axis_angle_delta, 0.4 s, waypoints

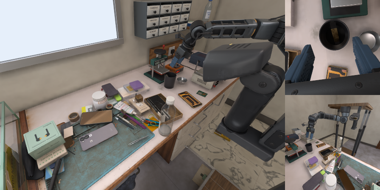R 861 -161 191, 39 2 -92, 8 -100 1, 67. Camera 415 495 540, 60 -51 -62, -64 -77 1

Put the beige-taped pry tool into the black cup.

position: -0.2 0.1 0.2; rotation: -0.15 0.99 0.02 0.7; gripper: 7.0
